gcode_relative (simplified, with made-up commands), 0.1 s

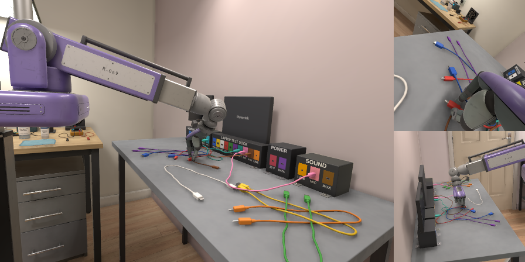R 543 35 18, -3 -2 -100, -28 96 -1, 0, tips 15 39 122, 16 59 122, 6 34 80, -8 30 72, -16 31 62. Base. Camera 262 -756 248, 35 93 -14, 94 -34 5

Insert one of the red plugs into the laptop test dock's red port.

G91 G1 X0.4 Y-0.2 Z1.2
